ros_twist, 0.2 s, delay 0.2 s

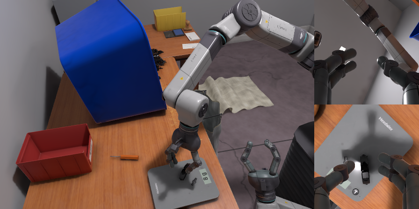R 708 -10 836, 21 17 -96, 74 -67 4, 38, tips 0 -28 146, 12 27 147, -12 27 147. L 454 7 896, 1 -59 81, 87 -40 -30, 34, tips 0 26 146, 12 -24 147, -12 -24 147. Camera 806 457 1512, -6 -76 -64, -99 15 -8

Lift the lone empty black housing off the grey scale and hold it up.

right_twist: {linear: {x: -0.037, y: -0.035, z: -0.008}, angular: {x: 0.00, y: 0.00, z: 0.00}}
right_gripper: {position: 0.038}
right_thumb: {thumb_x: 0.000, thumb_y: 0.000, thumb_z: 0.000}
right_index: {index_x: 0.000, index_y: 0.000, index_z: 0.000}
right_middle: {middle_x: 0.000, middle_y: 0.000, middle_z: 0.000}
left_twist: {linear: {x: 0.000, y: 0.000, z: 0.000}, angular: {x: 0.00, y: 0.00, z: 0.00}}
left_gripper: {position: 0.034}
left_thumb: {thumb_x: 0.000, thumb_y: 0.000, thumb_z: 0.000}
left_index: {index_x: 0.000, index_y: 0.000, index_z: 0.000}
left_middle: {middle_x: 0.000, middle_y: 0.000, middle_z: 0.000}
